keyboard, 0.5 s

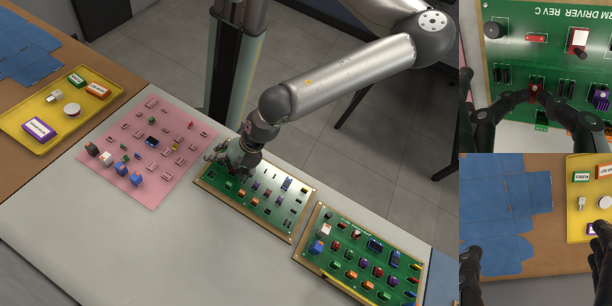R -621 395 743, 0 100 0, 82 0 -57, 126, tips 0 -75 145, 23 74 147, 0 74 147, -23 74 147. L 106 679 381, -11 99 7, 84 13 -52, 5, tips 0 10 143, 23 -79 145, 0 -13 146, -23 -84 143. Base. Camera 728, 11 84 54, 99 -13 0

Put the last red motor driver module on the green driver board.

L> d2 f12 w1 x5
